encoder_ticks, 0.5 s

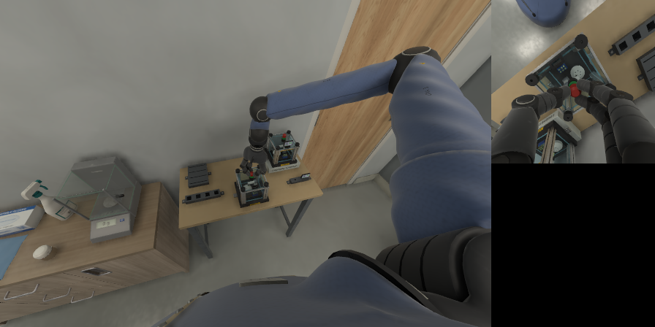R joints 96 43 -112 121 -69 -7 115, 640 -191 195, 5 5 -100, 64 77 8, 7, tips 0 -15 175, 15 15 177, -15 14 177. Torso joints 897. Base. Head -14 48. Camera 134 -27 860, 65 -16 -75, -25 -97 0
3145,2541,773,3422,1266,1964,3358,7,0,-15,175,15,15,177,-15,14,177,897,0,0,2048,1885,2594

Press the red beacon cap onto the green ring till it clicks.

3142,2541,774,3419,1266,1963,3355,0,0,9,163,15,-5,168,-15,-5,169,896,0,0,2048,1886,2594
